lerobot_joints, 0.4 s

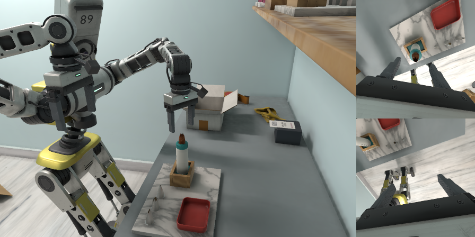R joints 10 127 21 112 -43 101 -150, 283 -325 374, 0 0 -100, 0 -100 0, 110. L joints 116 -1 -106 65 -60 88 -151, 472 -47 243, 0 0 -100, -54 -84 0, 75. Torso joints 372. Base. Camera 713 -821 632, -28 87 -41, 95 30 -2
{"right_j1.pos": 10.4, "right_j2.pos": 127.3, "right_j3.pos": 20.9, "right_j4.pos": 111.8, "right_j5.pos": -42.7, "right_j6.pos": 101.2, "right_j7.pos": -149.7, "right_grip.pos": 100, "left_j1.pos": 116.2, "left_j2.pos": -0.8, "left_j3.pos": -105.6, "left_j4.pos": 65.1, "left_j5.pos": -59.8, "left_j6.pos": 87.6, "left_j7.pos": -151.2, "left_grip.pos": 68, "t1.pos": 372.5, "forward.pos": 0.0, "left.pos": 0.0, "turn_left.pos": 0.0}

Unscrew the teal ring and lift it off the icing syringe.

{"right_j1.pos": 10.5, "right_j2.pos": 127.3, "right_j3.pos": 20.9, "right_j4.pos": 111.8, "right_j5.pos": -42.7, "right_j6.pos": 101.2, "right_j7.pos": -149.7, "right_grip.pos": 100, "left_j1.pos": 112.6, "left_j2.pos": 0.1, "left_j3.pos": -107.4, "left_j4.pos": 69.0, "left_j5.pos": -62.7, "left_j6.pos": 82.9, "left_j7.pos": -149.1, "left_grip.pos": 51, "t1.pos": 372.4, "forward.pos": -0.1, "left.pos": 0.0, "turn_left.pos": 0.0}
